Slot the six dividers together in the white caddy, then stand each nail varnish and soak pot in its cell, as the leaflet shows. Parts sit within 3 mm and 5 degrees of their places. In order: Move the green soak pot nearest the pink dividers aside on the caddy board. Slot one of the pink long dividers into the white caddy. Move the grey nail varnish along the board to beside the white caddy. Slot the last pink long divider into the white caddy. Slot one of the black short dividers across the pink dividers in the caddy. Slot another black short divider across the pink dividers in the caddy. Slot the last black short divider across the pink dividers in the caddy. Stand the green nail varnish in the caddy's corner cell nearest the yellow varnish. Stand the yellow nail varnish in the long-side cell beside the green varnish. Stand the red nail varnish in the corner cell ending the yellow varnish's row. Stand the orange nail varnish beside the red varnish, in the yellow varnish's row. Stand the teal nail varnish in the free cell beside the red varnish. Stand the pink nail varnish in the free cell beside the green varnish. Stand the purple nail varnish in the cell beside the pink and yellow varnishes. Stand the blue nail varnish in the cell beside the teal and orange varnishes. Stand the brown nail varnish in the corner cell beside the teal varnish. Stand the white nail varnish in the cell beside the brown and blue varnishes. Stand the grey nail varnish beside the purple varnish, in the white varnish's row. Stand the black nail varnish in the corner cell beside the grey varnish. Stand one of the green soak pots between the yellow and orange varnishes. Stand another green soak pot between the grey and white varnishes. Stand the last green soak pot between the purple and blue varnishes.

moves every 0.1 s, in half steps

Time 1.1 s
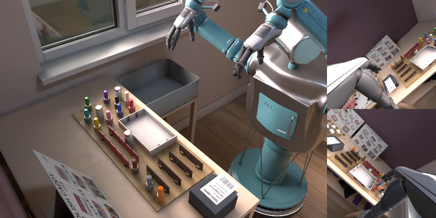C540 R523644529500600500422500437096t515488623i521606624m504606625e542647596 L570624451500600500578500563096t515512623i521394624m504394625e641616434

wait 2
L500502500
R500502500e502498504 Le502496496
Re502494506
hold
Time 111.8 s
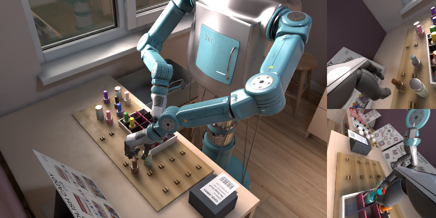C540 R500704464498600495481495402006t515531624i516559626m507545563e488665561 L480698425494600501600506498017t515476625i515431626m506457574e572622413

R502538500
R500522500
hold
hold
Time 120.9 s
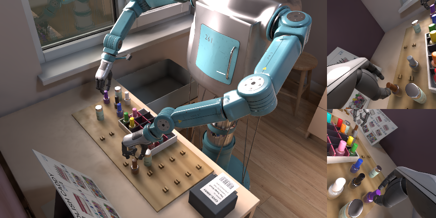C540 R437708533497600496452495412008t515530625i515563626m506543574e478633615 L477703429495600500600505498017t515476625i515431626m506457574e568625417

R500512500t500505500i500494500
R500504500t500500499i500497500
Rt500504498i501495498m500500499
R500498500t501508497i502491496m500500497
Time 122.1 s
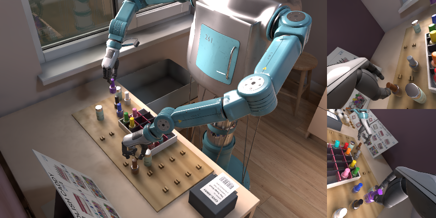C540 R450685519498600496461496408005t515532624i516560625m506544567e475629614 L478703429495600500600505498017t515476625i515431626m506457574e568625417

R594498408500480500500m500500497e485560433
R594500408500480500500
R592500410500482500500
R586504418498484500500m500501498
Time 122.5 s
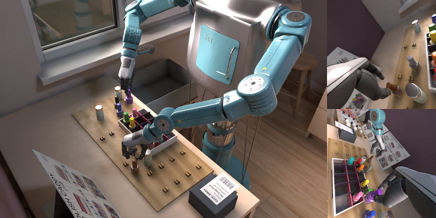C540 R470685500498600496474496404005t515532624i516560625m507544565e473643597 L477703429495600500600505498017t515476625i515431626m506457574e568625417

R565524439498486500500
R542544460500490500500
R519552481
R506548496
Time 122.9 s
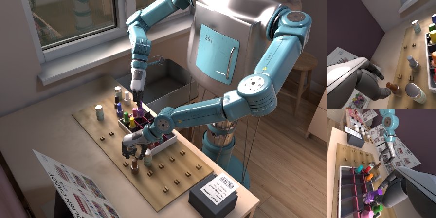C540 R480692490498600496481496402006t515532624i516560625m507545563e475651588 L477703429495600500600505498017t515476625i515431626m506457574e568625417

R502530502
hold
R500500500
R498500500
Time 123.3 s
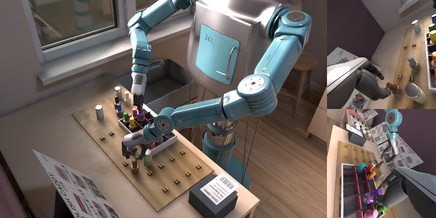C540 R480696490498600496481496402006t515532624i516560625m507545563e477652588 L477703429495600500600505498017t515476625i515431626m506457574e568625417

R498502500
R500516500500500502500
R502534498502500504500
R502548498
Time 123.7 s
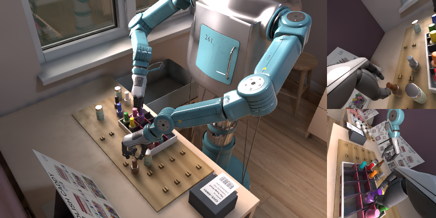C540 R480700490497600496481496402006t515532624i516560625m507545563e478654588 L478703429495600500600505498017t515476625i515431626m506457574e568625417

R502552500
R502538500
R500520500
R500508500
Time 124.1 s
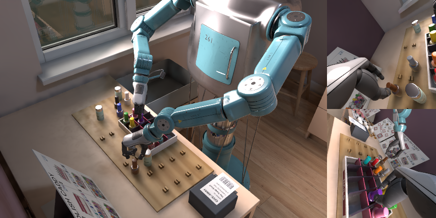C540 R480708490497600497481496402006t515532624i516560625m507545563e480656588 L477703429495600500600505498017t515476625i515431626m506457574e568625417

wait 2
Rt500504499i500496499
R500498500t500499500i500499500
Ri500501500
Rt500498500i500502500
Rt500498500i500502500
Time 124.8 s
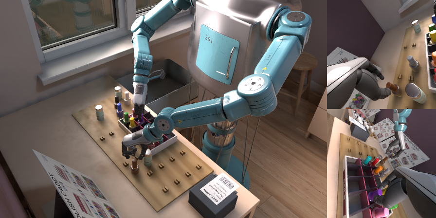C540 R480708490497600497481496402009t515529624i516562625m507545563e480656588 L477703429495600500600505498017t515476625i515431626m506457574e568625417

R498496500t500497500i500503500
R498478500t500495500i499506500m500498503
R496460502t500497500m500499504
R479460517i500504500m500499508
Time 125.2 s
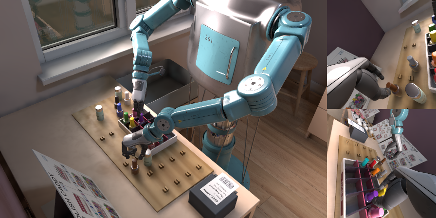C540 R479702490497600497481496402015t515525624i515568626m507544566e479655588 L478703429495600500600505498017t515476625i515431626m506457574e568625417

R453472534500500498500
R423486558m500501504
R401494575498500498500m500500502
R405498570498500498500m500500502
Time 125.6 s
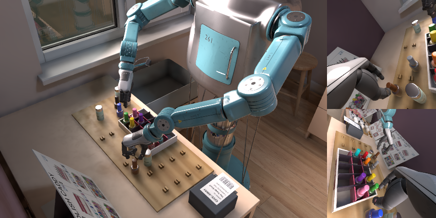C540 R465700501498600496481496402016t515525624i515569626m507544572e475645599 L477703429495600500600505498017t515476625i515431626m506457574e568625417

R424502553
R457514530500500498500m500500502
R485524513
R498520504e498500498
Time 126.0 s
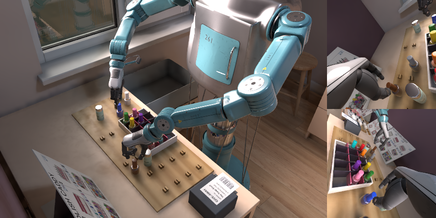C540 R455703509499600495481495402016t515525624i515569626m507543574e474640603 L478703429495600500600505498017t515476625i515431626m506457574e568625417

Le496494500
hold
hold
R502518498t501502500i500497500
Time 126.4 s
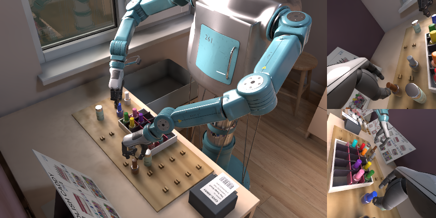C540 R455703509499600496481495402016t515525624i515569626m507543574e474640603 L478703429495600500600505498017t515476625i515431626m506457574e568624417

R500534498t501504500i500495500
R500534500t500504500i500495500
R498524502t500503500i500494500
R500512500t499503500i500494500
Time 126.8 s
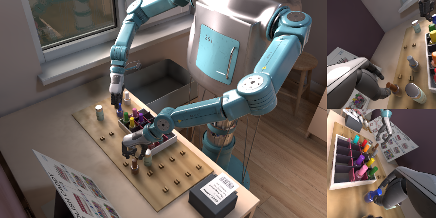C540 R455709509499600496481495402009t515529624i515563626m507543574e475642602 L477703429495600500600505498017t515476625i515431626m506457574e568624417

Rt500503500i501494500
Rt500503500
R500498500t500502500i500496499
R500478500t501506498i501493497m500500497
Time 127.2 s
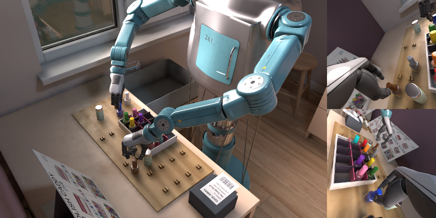C540 R455709509499600496481496402007t515530625i516560626m507543574e475643602 L477703429495600500600505498017t515476625i515431626m506457574e568624417

R502452498t501507498i501492497
R512414489t501509498i501491498m500500497
R525390477m500500497
R554406450m500500497
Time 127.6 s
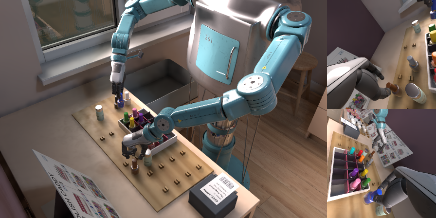C540 R459691505498600495481495402006t515531624i516559626m507544570e473638603 L477703429495600500600505498017t515476625i515431626m506457574e568624417

R581438426m500500497
R598470410
R602488405m500500497
R604498407
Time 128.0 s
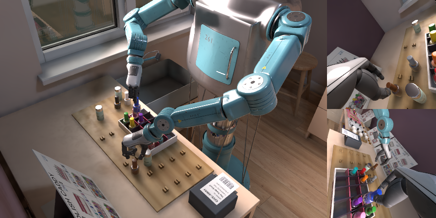C540 R479685486499600496481496402006t515530624i516559626m507544567e472647586 L477703429495600500600505498017t515476625i515431626m506457574e568624417

R598502412e519546391
R577520430m500500497e524536417
R550540454e526530449
R525552479
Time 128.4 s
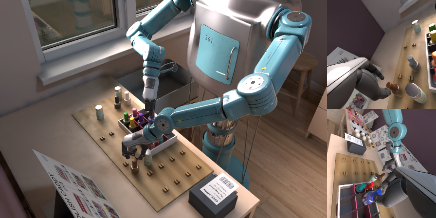C540 R493691473499600496481496402006t515530624i516559626m507544564e476655569 L478703428495600500600505498017t515476625i515431626m506457574e568624417

R508552494m500501499
R500534500
L500500500
hold
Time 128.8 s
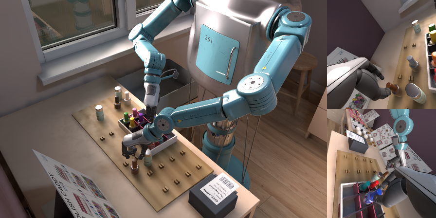C540 R493696473499600496481496402006t515530624i516559626m507545563e479658569 L477703429495600500600505498017t515476625i515431626m506457574e568624417

R500500502
R500502502
R500518498
R498534496
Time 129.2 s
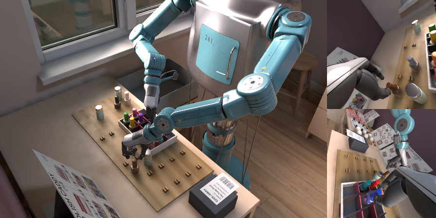C540 R493699473499600496481496402006t515530624i516559626m507545563e479658569 L477703429495600500600505498017t515476625i515431626m506457574e568624417

R500548496
R500550498
R500538500
R500520500
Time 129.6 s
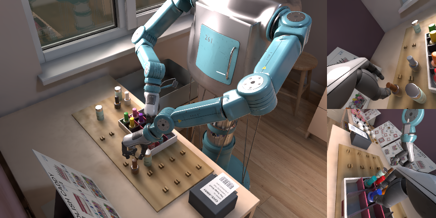C540 R493708472499600496481496402006t515530624i516559626m507545563e482661570 L477703429495600500600505498017t515476625i515431626m506457574e568624417

R500508500
hold
hold
Rt501504499i501496499 L500518500t500494500i500507500
R500500500t501500500i500499500 L500534500
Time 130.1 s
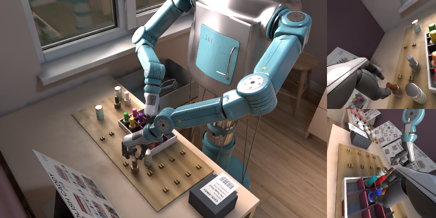C540 R493708472499600496481495402006t515530624i516559626m507545563e482661570 L477704429495600500600505498015t515475625i515432626m506457574e568625417

Rt500499500i500501500 L500536500t500494500i500508500
Rt500498500i500502500 L500524500t500495500i501508500
Rt500498500i500502500 L500512500t500495500i501508500
R500496500t500497500i500503500 Lt500498499i501504498
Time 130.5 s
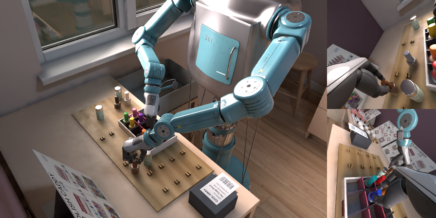C540 R493708472499600496481496402010t515528625i516561626m507545563e482661570 L477709429495600501600505498006t515469625i515440627m506457574e567628419

R500478500t500493500i499510499m500500502 Lt501494498i501507497m500500499
R498462502t500496500i499508499m500499507 L500500500t501491497i501509496m500500497
R489460517t500499500m499500505 L500478500
R478468537500502500500m499500503 L502450502m500500497
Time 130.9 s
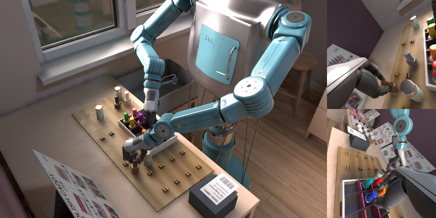C540 R492702474499600495481495402018t515523625i515569625m507544568e480659571 L478708429495600501600505498006t515469624i516441626m506457572e567628418

R461482570500504500500m500498504 L509414512m500500497e521446471
R448494596500506500500i500499500m500499505 L521392529e528434465
R441500611500506500500m500500505 L545404562m500500497
R437500613500504500500m500500502 L566436591
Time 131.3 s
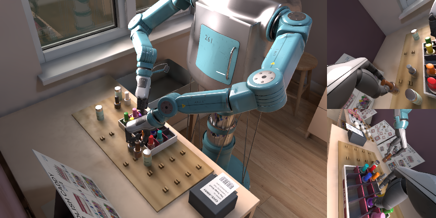C540 R482700492498600495477495403017t515524625i515569625m506543573e477652590 L482689435495600500600505498006t515469624i516441626m506456569e573617412

R437500613502504500500m500501501e491422611 L577468607m500500497
R437500613502506500500 L581490612
R437500613500506500500 L583500614m500500497
R439502609500506500500m500500501 L579504609e498530508
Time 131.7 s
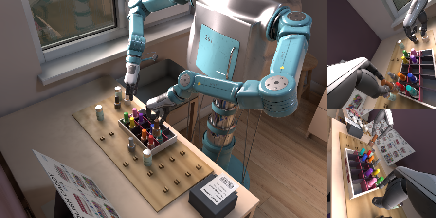C540 R469699516498600495474495404017t515524625i515569625m506544574e477635612 L499685458495600500600505498006t515469624i516441626m506456566e579620410

R450502590 L562522583m500500497
R465504564502504500500 L541542556
R481514533 L521554527
R493524512 L508552510m500499499
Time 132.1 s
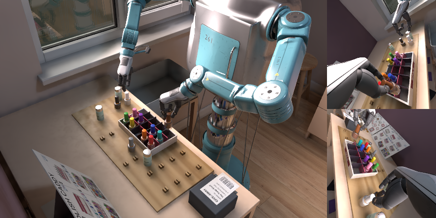C540 R462701530498600496471495404017t515524625i515569625m507543574e479624621 L509692471495600500600505498006t515469624i516441626m506456563e579629412

R498518502 L500534502
R500506500
L500500500
hold
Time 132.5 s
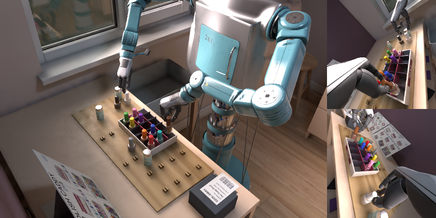C540 R461703531498600496471496404017t515524625i515569625m507543574e479625620 L509696471495600500600505498006t515469624i516441626m506455563e579631413

L500502500
L498518500500500498500
L496534500500500496500e490510508
L498548498e492518510
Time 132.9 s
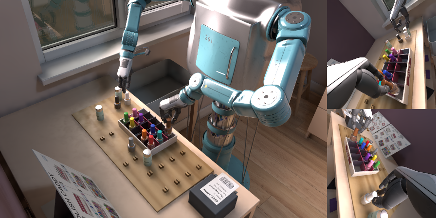C540 R461703531498600496471496404017t515524625i515569625m507543574e479625620 L509700471496600500600504498006t515469624i516441626m506455563e578633414

L498550500e499524512
L500538500
L500522500
hold
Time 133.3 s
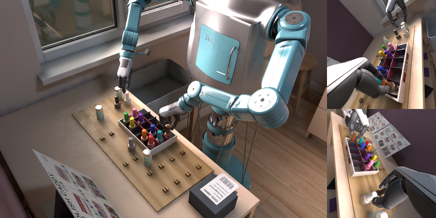C540 R461703531498600496471496404017t515524625i515569625m507543574e479625620 L509708471497600500600503498006t515469624i516441626m506455563e578637416

hold
hold
R500518500t500506500i500495500 Lt501496499i501504499
R500536500 L502500500t499500500i500501500
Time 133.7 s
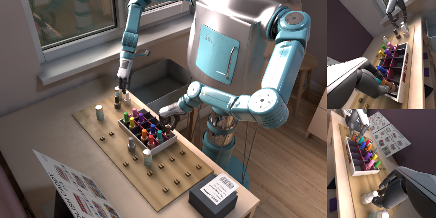C540 R461705531498600496471496404013t515527625i515567626m507543574e479626620 L509708471497600500600503498007t515469624i516440626m506455563e578637416

R502536500t500506500i500494500 Lt500501500i500499500
R502524500t500505500i501494500 L500498500t500502500i500498500
R500512500t500505500i501494500 Lt500502500
Rt500503500i501494500 L500496500t500503500i499497500
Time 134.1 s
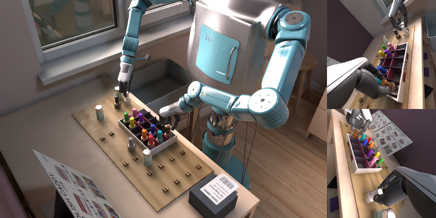C540 R462710531498600496471496404006t515532625i516561626m507543574e479629619 L509708471497600500600503498010t515471624i516438626m506455563e578637416

Rt500504499i500496499m500500499 L500480500t500505500i499492500m500501504
R500498502t501508497i501493497m500500497 L496462496t500503500
R500482500t501509497i501492497 L485452485i500495500m500501508
R504462496t501511497i502490497m500500497 L472452465
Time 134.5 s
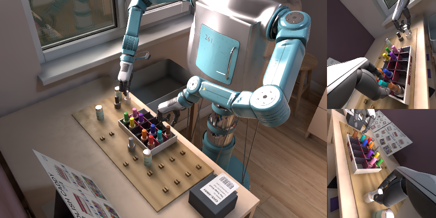C540 R462707531498600496471496404005t515532624i515561626m507544572e479628619 L507700469497600500600503498016t515475624i515431626m506457569e578633414

R517436477498498500500m500500497 L453468438e495454484
R534422456t500510498m500500497 L434488413500500502500m500500502e491458488
R555442431500496498500 L423498399m500500502e486464495
R572472411502494498500i501490497m500500497 L425500399m500500502e478468501
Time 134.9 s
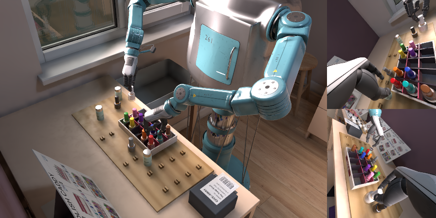C540 R470695520499600496473495404005t515533625i516561626m507544569e478628617 L493697451496600500600504498017t515475624i515430626m506457572e576624412

R582490400500494500500 L438498417500500502500m500500502e478474505
R582496398500494500500 L455500440e480484507
R584498398500494500500t501510497m500500497 L477504469e488496507
R582500400500494500500 L492508490e494504504
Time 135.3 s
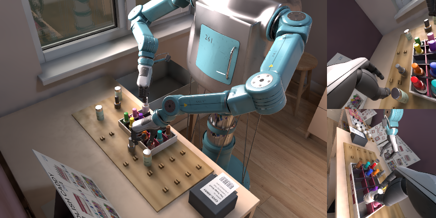C540 R488694498499600496477496403005t515533625i516561626m507544566e476647598 L485698440496600501600504498017t515475624i515430626m506457573e572620413

R580500402e513564385 Le500504500
R574500411500496500500t502510497m500501498
R557498431498496500500
R536502458498496500500
